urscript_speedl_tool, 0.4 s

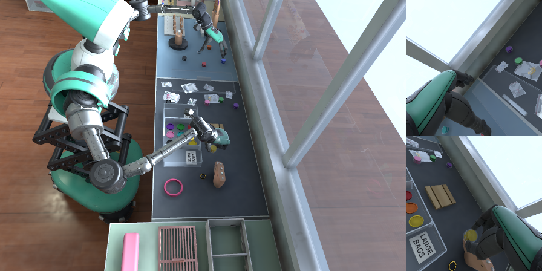R 174 926 679, 0 100 -1, 82 1 57, 14, tips 15 27 124, 15 67 125, 6 44 63, -10 42 56, -22 42 51. L 179 900 1272, 0 100 1, -97 0 25, 96, tips 15 12 123, 21 -106 124, 4 -106 125, -13 -107 122, -28 -104 102. Base. Camera 1827, 11 78 62, 99 -14 0

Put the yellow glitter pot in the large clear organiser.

speedl(in_tool([0.207, 0.009, 0.083, -0.01, 0.00, -0.22]), a=5) # right
rq_move(255) # right
set_thumb([0.000, 0.000, 0.000]) # right
set_index([0.000, 0.000, 0.000]) # right
set_middle([0.000, 0.000, 0.000]) # right
set_ring([-0.002, 0.003, -0.003]) # right
set_little([0.000, 0.000, 0.000]) # right
speedl(in_tool([0.000, 0.000, 0.000, 0.00, 0.00, 0.00]), a=5) # left
rq_move(0) # left
set_thumb([0.000, 0.000, 0.000]) # left
set_index([0.000, 0.000, 0.000]) # left
set_middle([0.000, 0.000, 0.000]) # left
set_ring([0.000, 0.000, 0.000]) # left
set_little([0.000, 0.000, 0.000]) # left
set_base([0.000, 0.000, 0.000])
